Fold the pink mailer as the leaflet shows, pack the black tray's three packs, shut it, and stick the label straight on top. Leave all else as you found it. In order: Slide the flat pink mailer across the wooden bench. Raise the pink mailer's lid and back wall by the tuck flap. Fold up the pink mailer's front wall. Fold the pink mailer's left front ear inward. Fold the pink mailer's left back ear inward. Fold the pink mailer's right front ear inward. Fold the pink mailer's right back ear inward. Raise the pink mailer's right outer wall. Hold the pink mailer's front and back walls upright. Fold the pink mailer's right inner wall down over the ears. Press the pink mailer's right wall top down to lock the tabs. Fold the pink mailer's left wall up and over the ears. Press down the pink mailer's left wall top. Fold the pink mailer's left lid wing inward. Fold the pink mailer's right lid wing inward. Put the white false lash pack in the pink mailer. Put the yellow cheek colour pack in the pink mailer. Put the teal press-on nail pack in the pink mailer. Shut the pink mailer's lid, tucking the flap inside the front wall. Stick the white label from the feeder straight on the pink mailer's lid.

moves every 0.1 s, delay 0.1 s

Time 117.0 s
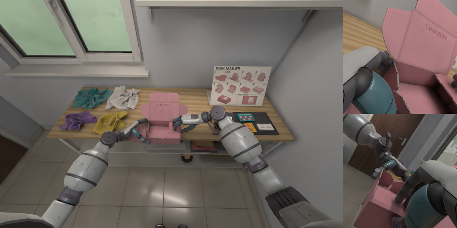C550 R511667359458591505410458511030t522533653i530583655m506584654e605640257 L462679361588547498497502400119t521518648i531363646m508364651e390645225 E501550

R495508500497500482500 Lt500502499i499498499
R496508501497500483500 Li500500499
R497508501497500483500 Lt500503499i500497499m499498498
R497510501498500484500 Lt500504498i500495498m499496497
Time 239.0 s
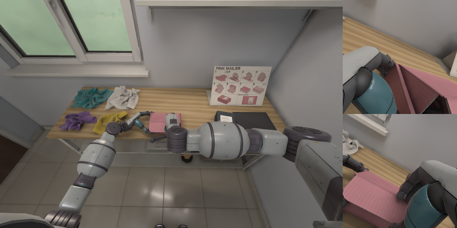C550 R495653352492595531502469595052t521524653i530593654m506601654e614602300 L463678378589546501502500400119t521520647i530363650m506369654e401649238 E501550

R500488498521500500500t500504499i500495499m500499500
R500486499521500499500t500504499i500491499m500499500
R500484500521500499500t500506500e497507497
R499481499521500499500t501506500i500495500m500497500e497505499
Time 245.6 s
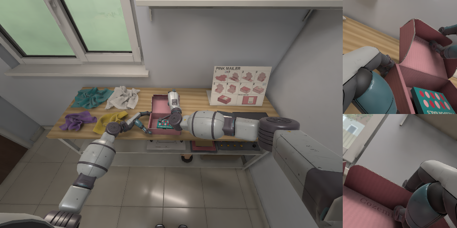C550 R497652419492556583501417556000t524555647i532570656m506570656e597602311 L463678378589546502502500400119t522521647i530364650m506370654e401649238 E501550

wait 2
R498497494500501499500t500504499i498489496m500494497
R497492489498501499500t500501500i500500501m500500501e504496501
R497493487497501499500t500499500i500501500m500501500e505495501
R497498487497501498500
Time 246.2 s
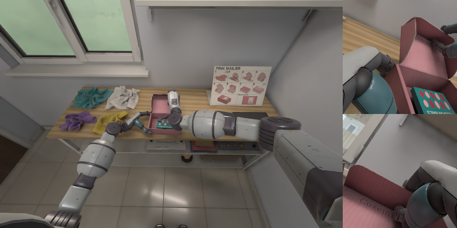C550 R497650417493557582501418557000t524555647i531572656m506571657e598601311 L462678378589546502502500400119t521521647i530364650m506370654e401649238 E501550

R497501488497501498500t500498500i500499499m500499499
R497502488497501499500m500498498
R497502487497501499500t500494501i500500498m501500497
R497503486496501499500t499485504i499505497m501508498
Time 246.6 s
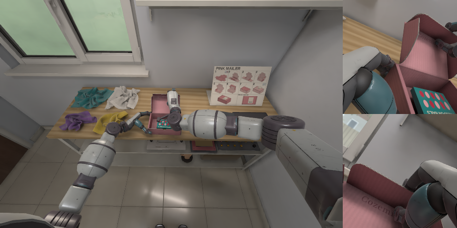C550 R497648414495560580501420560004t524553647i532578657m506577658e599600311 L462678378589546502502500400119t521521647i530364650m506370654e401649238 E501550

R497504486496501499500t498475505i499511497m500511497
R497505486496501498500t497467506i498509496m500510496
R498504487496501498500t498463504i498508496m500508495e501499500
R499504489496502499500t498463502i498505497m500506495e501498501
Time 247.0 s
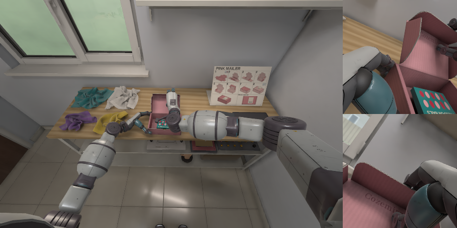C550 R496648409498564577501423564035t523537650i531593655m506593656e600600311 L463678378589546502502500400119t521521647i530364650m506370654e401649238 E501550

R500505489497502499500t498469500
R500506489497501498500t499493501i499503501m500504500
R500505491497501499500t500522500i500493502m500497502
R501505494t502538497i500485501m500491501
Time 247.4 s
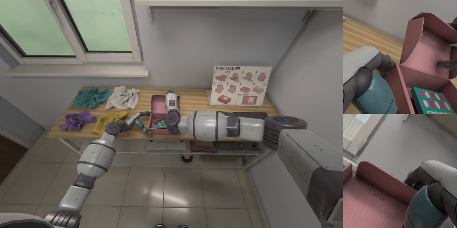C550 R496648405500567574501426567080t521502653i529603652m506603652e601600311 L463678378589546502502500400119t521521647i530364650m506370654e401649238 E501550

R501505496498500499500t503540493i500477499m500486499
hold
Rt501513497i500482498m500491499
R500506497499500500500t498475505i501499500m500498501
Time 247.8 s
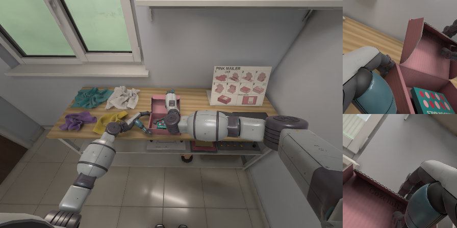C550 R496648404501568573501427568027t523547648i529594654m506595653e601599311 L463678378589546501501500400119t521521647i530364650m506370654e401649238 E501550

Ri501501501m500499502
hold
R500504497i500497500m500496500
hold
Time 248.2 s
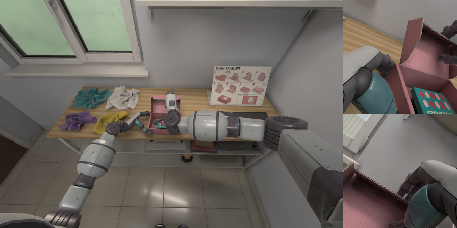C550 R496648404501569573501427569053t521524653i530598655m506597656e601600310 L463678378589546501501500400119t521521647i530364650m506370654e401649238 E501550

Ri500494499m500494499
R500502497497500500500t500497500i500497499m500496498
R500492495490500500500t500494500i500501499m500500498
R501482493483500501500t500491500i500505500m500505499e510480507
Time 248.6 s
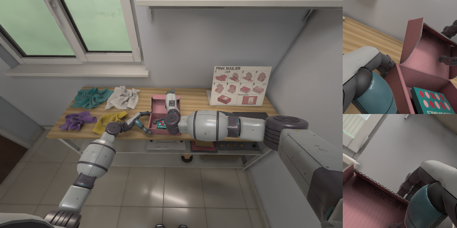C550 R496648403501570571501429570056t521521653i530597655m506597655e601599310 L463678378589546501501500400119t521521647i530364650m506370654e401649238 E501550

R501476492480500501500t500492500i500507500m500507499e510474509
R501479492480500500500i500506500m500506500e507475510 Lt500491502i499513504
R500482492480500500500i500504500m500504500e504477510
R500484492479500500500i500501500m500501500e502478510
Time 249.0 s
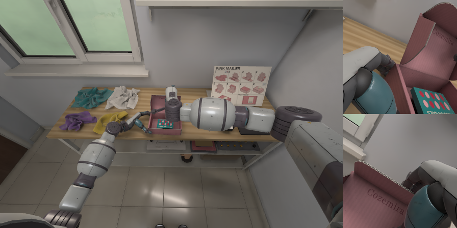C550 R496640399501587550501450587072t521512653i530605654m506605654e605590314 L463678378589546501501500400119t521521647i530364650m506370654e401648238 E501550

R499486491479500501500e500479509
R499489490480500501500i500499500m500499500e499482508
R500493489480500500500e498485508
R500494488480500500500e496487508
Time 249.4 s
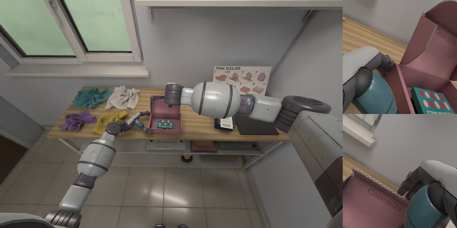C550 R496635394500597523502477597073t521511653i530605655m506605654e606582317 L463678378589546502502500400119t521521647i529365650m506370654e401649238 E501550

R500495488479500501500e495489507
R499496487479500501500e494490507
R500498486479500500500
R500501484479500500500m500499501
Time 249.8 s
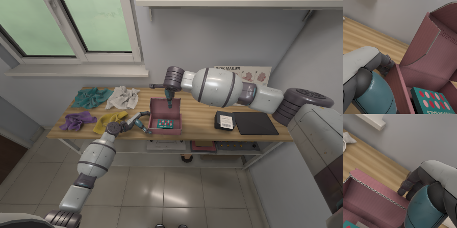C550 R496632388499600494501506600073t521511653i530605654m505605653e604577320 L463678378589546502502500400119t521521647i529364650m506370654e401649238 E501550

R500504482479500500500
R500508479479501500500
R500513475481501500500m500507503
R500519473486500501500m500511504e500509497
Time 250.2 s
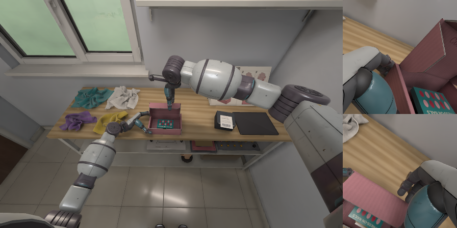C550 R496631379499595468502532595068t521511653i530605655m506596652e601576323 L463678378589546502502500400119t521520647i529364650m506370654e401649239 E501550

R500525476m500514504e505511494
R501526482500500500500m500515503
R500515489
hold
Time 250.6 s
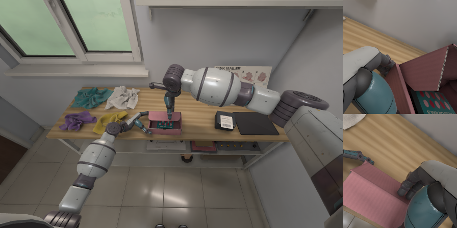C550 R496639369499592462501538592075t521511653i530605655m506610656e602579320 L463678378589546502502500400119t521521647i530364650m506370654e400649238 E501550

Rm500497499
Rm500494498
hold
Rm500496499
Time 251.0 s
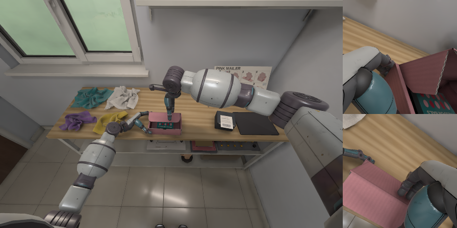C550 R496640369499592462502538592074t521511653i530605655m506607655e603580320 L463678378589546502502500400119t521520647i529364650m506370654e401649238 E501550

Rm500497500
R500506500503500500500m500497500
R499513500509500500500m500497500 Lt499491502i501512504
R500518500514501499500
R500519501516501499500
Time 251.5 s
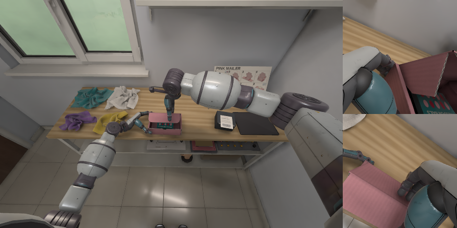C550 R495642369499594467501533594072t521511653i530605655m506604654e604581319 L463678378589546502502500400119t521520647i530364650m506370654e401649238 E501550

R500518504514500500500
R500518507510500500500
R501517511506500500500m500501500
R501518512e497504499
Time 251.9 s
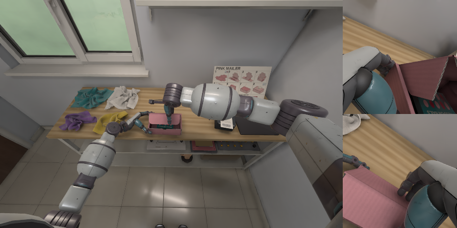C550 R495649372500599486502514599073t521510653i530605655m506603654e605586316 L463678378589546502502500400119t521520647i530364650m506370654e401649238 E501550

R501514509501500500500
R500506505
Rt501503501
Rt501504501
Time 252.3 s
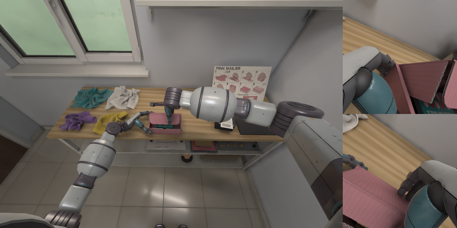C550 R495655375500599488502512599075t521509653i530605655m506605654e604587316 L463678378589546502502500400119t521520647i530364650m506370654e401649238 E501550

Rt501503501
R500502500503500500500t501500500i500496500m500496500
R499504500507500500500t500499500i500495500m500495500
R498506497510500500500t500499500i500495500m500495500
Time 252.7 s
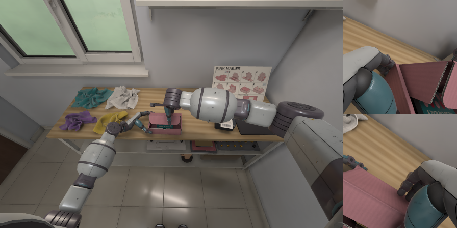C550 R495655375500600491502509600074t521508654i530603655m506603654e604588316 L463678378589546502502500400119t521520647i530364650m506370654e401649238 E501550

R499505494513500500500i500495500m500495500
R499505492514500500500t501500500i500495500m500495500
R500504492515500499500t501506500i500497500m500499500e504510492
R499504491516500499500e503510493
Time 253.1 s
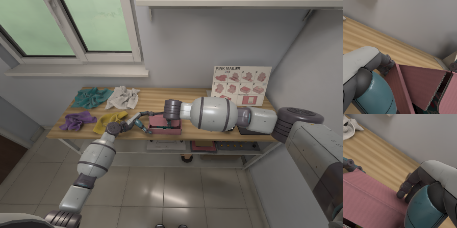C550 R495656374500600508502492600070t521506653i530596655m506596654e606591313 L463678378589546502502500400119t521520647i530364650m506370654e401649238 E501550

R499505491516500500500t501509500i500498500m500499500e502512492
R499506491515500500500i500497500e501513491
R499505493513500500500t501507500i500496500m500497500e500512492
R499506495509500500500t501507500i500496500m500497500e499509494
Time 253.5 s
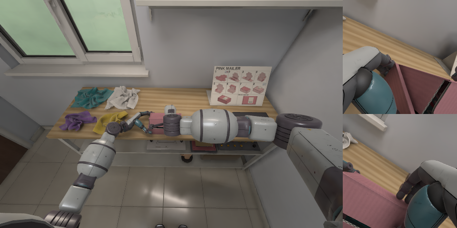C550 R495658371500596529502471596062t521513653i530594655m506596654e607596310 L463678378589546502502500400119t521520647i530364650m506370654e401649238 E501550

R500507497i500496500m500496500
R500505499499500500500t501506500i500496500m500496500
R500505499495500500500t501506500i500495500
R500504499494500500500i500496499
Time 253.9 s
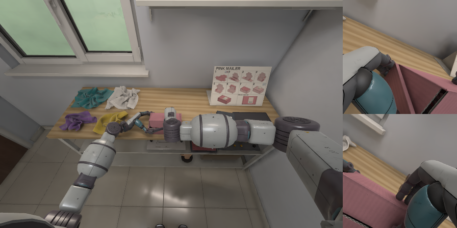C550 R495660371500594533502467594056t521515653i530591655m506593654e607598308 L463678378589546502502500400119t521520647i530364650m506370654e401649238 E501550

hold
R500502500i500498499
Ri500499500
hold
R500502499497500500500t500503500i500501500m500500499
R501503497492500500500t500497500i500510501m500508500
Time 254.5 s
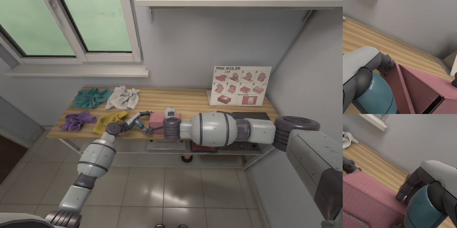C550 R495660370500596529502471596054t521516653i530590654m506592654e607598308 L463678378589546502502500400119t521520647i530364650m506370654e401649238 E501550

R501504496489501501500t500492500i500517501m500514501
R501503497489501501500t500490500i500518500m500514501
R500504493489500500500i500513499m500512500e500494504
R500505486489500500500i500505499m500508499e501495503
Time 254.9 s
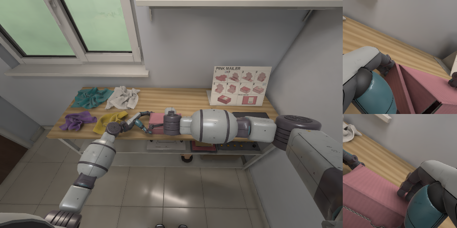C550 R495661368500598518503482598076t521509654i530606655m506606655e607597309 L463678378589546502502500400119t521520647i530364650m506370654e401649238 E501550

R500506481489500500500m500505500e502498501
R499506479489500501500i500499500
R499506480489500501500m500496500
R499509480488500500500m500492500
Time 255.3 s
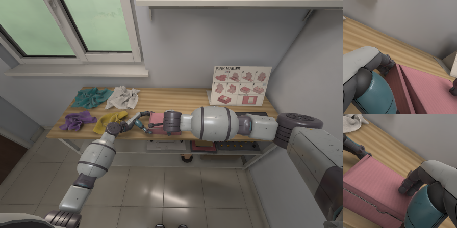C550 R495662361500600504503496600089t521506653i530612654m506620654e608595310 L463678378589546502502500400119t521520647i530364650m506370654e401649238 E501550

R500509485490500500500i500497501m500489501
R500508491m500488501
Rm500490501
Ri500496500m500492500
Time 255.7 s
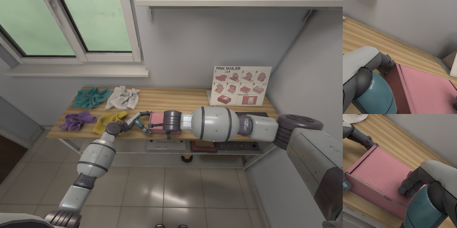C550 R495664355500600494502506600086t521506653i530612655m506613654e608596309 L463678378589546502502500400119t521521647i530364650m507369654e401649238 E501550

Rm500496500 Li499511504
R503490498m500501500 Lt501496502i500505502m500503500
R508469496i500494500m500504500e510482504 Lt500501500i500501500m500499500
R508464498i500499500m500504500 Li501500500
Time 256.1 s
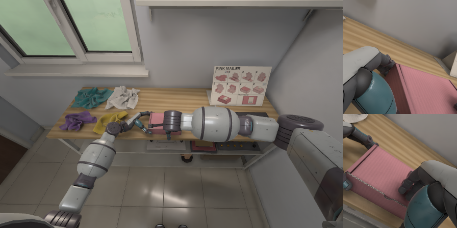C550 R495663354500600493503507600081t521506653i530610655m506606654e608596309 L463678378589546502502500400119t522521647i530363650m507369654e401649238 E501550

R504480499i500502500m500503500 Lt499500499i500500499m500499500
R501497499 Lt499500499m500499499
Lt499501498i500499499m500499498
L493496500500500502500t502505497i500494497m500494496
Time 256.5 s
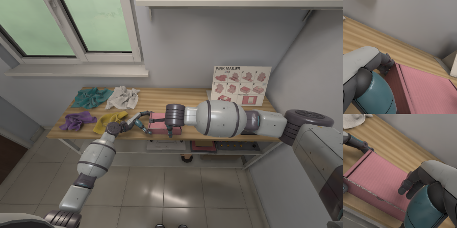C550 R497654353499600492503508600083t521506654i530609655m506610654e611591310 L463678378589546502502500400119t521523646i530362648m507367653e401649238 E501550

L483491498500502506500t502511494i500491494m499488492
L475487498500503509500t497506497i500494496m499488493
L473486498500503510500t499503498
L480491498500502508500t500499500m500497498
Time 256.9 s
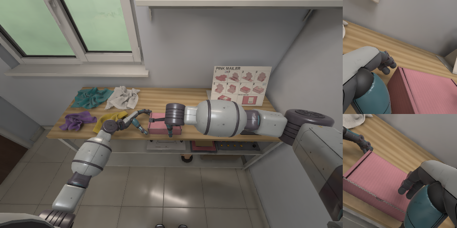C550 R497653354500600492503508600083t521506654i530610655m506610654e611591310 L457675378585553500500500400119t522532641i531354644m506357646e394646239 E501550

L491495499t501499501i499500500
hold
hold
hold
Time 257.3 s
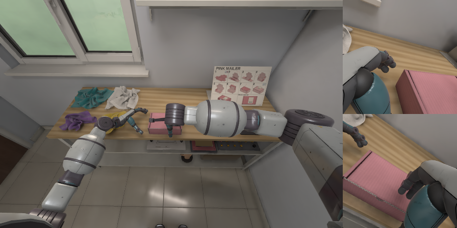C550 R497654354500600492503508600083t521506654i530610655m506610654e611591310 L451673377581559499498500400119t521530642i530354643m506354644e389643239 E501550

hold
hold
hold
L500500500
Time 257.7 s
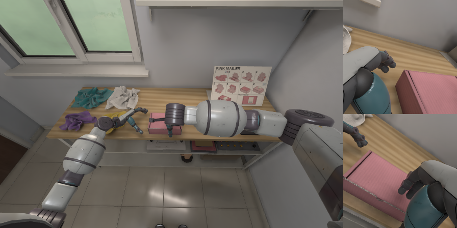C550 R497654354500600492503508600083t521506654i530610655m506610654e611591310 L451672377581558499498500400119t521530642i530354643m506354644e389643239 E501550

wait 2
R521492496t500501500i500498500m500498500 L486483495500500507500t500498501i500503502m500502501
R542484492t500504500i500495500m500494500e540483480 L473466491500501514500t500494503i500507504m500506504
R554480490503501500500t500508500i500492500m500491500e549478473 L469457491502503517500t500491505i500510506m500509506
R554485489505502500500t500510500i500490500m500490500e547481468 L477466491502506516500t500490507i500511507m500510507
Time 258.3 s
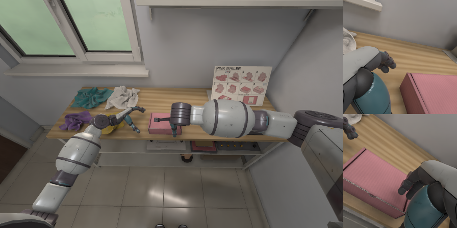C550 R506650352500600492503508600080t521507654i530608655m506608654e619588306 L446666375575566498498500400119t521528643i530357645m506356646e382639237 E501550

R555490491506503499500t500510500i500489500m500489500e545485464 L484476496503510514500i500511507m500511507
R555491494508504498500t500510500i500489500m500489500e543484461 L491482501503514513500t500495503i500510505m500511504
R555494493508504498500t500509500i500489500m500489500e541484458 L497491502503516511500t500493503i500511503m500511502
R555493492509504499500t500509500i500493500m500494500e540483456 L501494503503516510500t500492503i500511501m500511500
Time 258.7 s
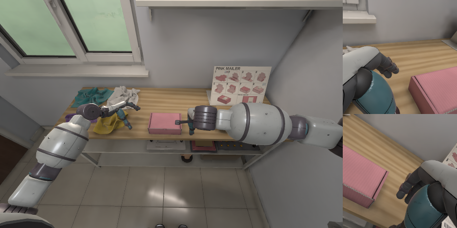C550 R529645350501600502507498600054t521519654i530594655m506594654e638581292 L438655373559581493485502401119t521519650i530370653m506369654e370629242 E501550

R555492492509504499500t500510500i500495500m500495500e537482454 L503496503503516509500t500490503i500510500m500511500
R555493492509505498500t500501500m500498500e534481453 L504496503503516509500t500489501i500508499m500511500
R555492493509505498500t501509498i500491498m500494499e531477451 L504494504504516509500t500491501i500509500m500510501
R555494493509504499500t500502500i500498500m500498500e528477449 L504498503504516509500t500491500i500510500m500510500
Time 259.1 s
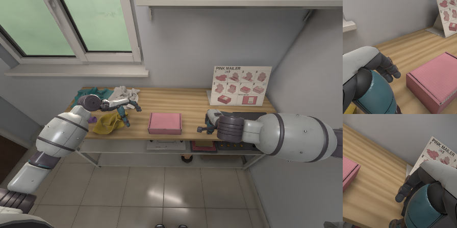C550 R552641347503599515512485598037t521529654i530586655m506586654e654573272 L438653374544588485462503408102t521507654i529384655m506384654e368624252 E501550

R555495493510504499500t500505499i500498500m500499500e525476449 L504499502503517509500t500491500i500510500m500511500
R553497494511504498500t500511498i500494499m500497499 L504498502503517509500t500490500i500511500m500511500
R544502501514503497500t500499500i500501500m500501500 L504496503503516509500t500490500i501511500m500511500
R532513507517502497500 L505498502503516509500t500490500i501511500m500511500
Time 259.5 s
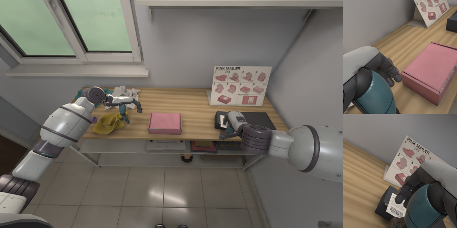C550 R575639345506595529518470594026t522535652i530581654m506583654e665563252 L439652375528594481441501420077t521495654i529397654m506397655e368620261 E501550

R517521512519501496500i500505501m500502501 L505498503503516509500t500490500i500511500m500511500
R508522515518501496500 L504498504503516508500t500490500i500511500m500511500
R501516510512500498500 L504498503503516508500t500490500i500505500m500505500
R499506504505500499500 L505498502504516509500t500490500i500504500m500504500
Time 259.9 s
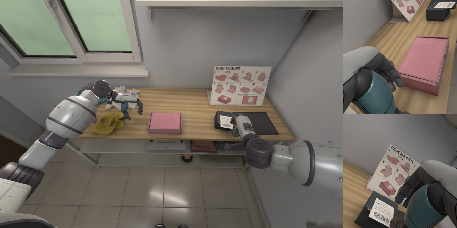C550 R585645350511585552518447583032t522532653i530584654m506585655e666567247 L440652376511598481424496435051t521483654i530412655m506411655e369616269 E501550

L505497501504516509500t500489500
L505498500503517509500t500498499i500503499m500502499
R500501500 L504498501503517509500t501492498i500507499m500504499
L504498502503516509500t500497500i500500501m499500500
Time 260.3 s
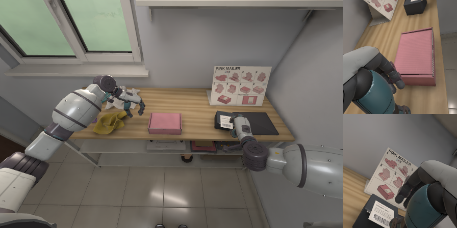C550 R585646352512582555517443581032t522532653i530584655m506585655e665569248 L441651376494599485412488455035t521472653i530416654m506415654e371613277 E501550

L504499502503516509500t500496500i499500500m499500500
L504498501503515508500t501490499i500504499m500502500
L503498500502509505500t500500501i500498500m500499500
L501499500t500502501
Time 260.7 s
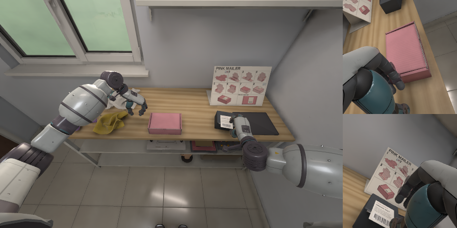C550 R585647352512583555517444581032t522532653i530584655m506585655e665569248 L442650377479597493406478476027t522466653i529419654m505417654e374610283 E501550

Li500496501
L499500500500500500500
R500502500501500500500 L500500500
R500511499507500498500
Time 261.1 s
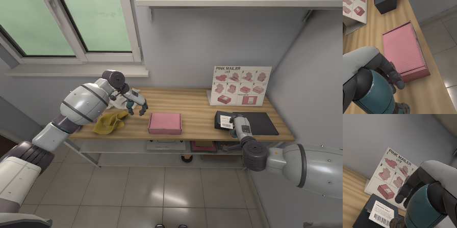C550 R585647352512583555517444581032t522532653i530584655m506585655e665569248 L442650377477597494405476478031t522468654i530416655m506415654e374609284 E501550

R499522498514500497500e492522508
R498529497517500496500
R498529498518500496500
R498529499518500496500
